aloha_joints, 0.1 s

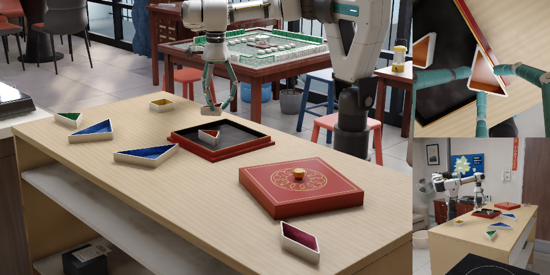R joints 81 38 -73 101 -97 102 26, 494 -94 85, 1 0 -100, -81 -58 -1, 33, tips 0 -21 197, 21 13 199, -19 12 199. Torso joints 369. Base. Camera 1428 1460 652, -47 -81 -35, -86 50 -1
[1.417, 0.655, -1.272, 1.756, -1.698, 1.774, 0.445, 0.19, 0.000, -0.021, 0.197, 0.021, 0.013, 0.199, -0.019, 0.012, 0.199, 0.369, 0.000, 0.000, 0.000]

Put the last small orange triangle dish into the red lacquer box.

[1.410, 0.650, -1.274, 1.763, -1.698, 1.769, 0.451, 0.26, 0.000, 0.017, 0.182, -0.030, -0.019, 0.168, 0.031, -0.015, 0.170, 0.369, 0.000, 0.000, 0.000]
